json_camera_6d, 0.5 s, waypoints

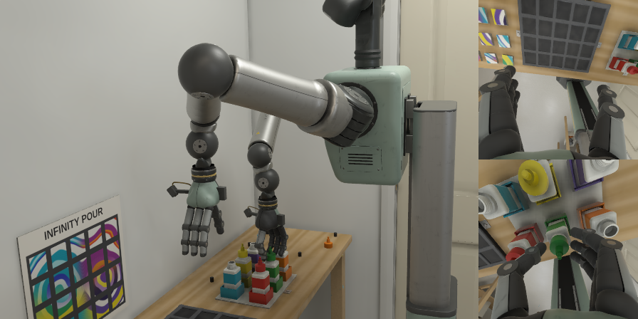R 95 291 1685, 5 98 20, 62 -19 76, 39, tips 0 -29 145, 23 27 146, 0 28 147, -23 27 147. L -77 191 1310, 4 98 20, 37 -20 91, 126, tips 0 76 145, 23 -74 147, 0 -74 147, -23 -74 147. Base. Camera 1575, -4 -98 -20
{"right": {"position": [0.095, 0.291, 1.685], "rotation": [-0.781, -0.087, 0.619, 0.623, -0.187, 0.759], "gripper": 0.039, "thumb": [0.000, -0.029, 0.145], "index": [0.023, 0.027, 0.146], "middle": [0.000, 0.028, 0.147], "ring": [-0.023, 0.027, 0.147]}, "left": {"position": [-0.077, 0.191, 1.310], "rotation": [-0.928, -0.035, 0.372, 0.371, -0.204, 0.906], "gripper": 0.126, "thumb": [0.000, 0.076, 0.145], "index": [0.023, -0.074, 0.147], "middle": [0.000, -0.074, 0.147], "ring": [-0.023, -0.074, 0.147]}, "base": [0.000, 0.000, 0.000]}

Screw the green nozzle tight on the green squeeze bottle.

{"right": {"position": [0.097, 0.291, 1.685], "rotation": [-0.909, 0.129, -0.396, -0.414, -0.163, 0.896], "gripper": 0.039, "thumb": [0.000, -0.029, 0.145], "index": [0.023, 0.027, 0.147], "middle": [0.000, 0.028, 0.147], "ring": [-0.023, 0.027, 0.146]}, "left": {"position": [-0.076, 0.191, 1.310], "rotation": [-0.928, -0.036, 0.372, 0.371, -0.204, 0.906], "gripper": 0.126, "thumb": [0.000, 0.076, 0.145], "index": [0.023, -0.074, 0.147], "middle": [0.000, -0.074, 0.147], "ring": [-0.023, -0.074, 0.147]}, "base": [0.000, 0.000, 0.000]}
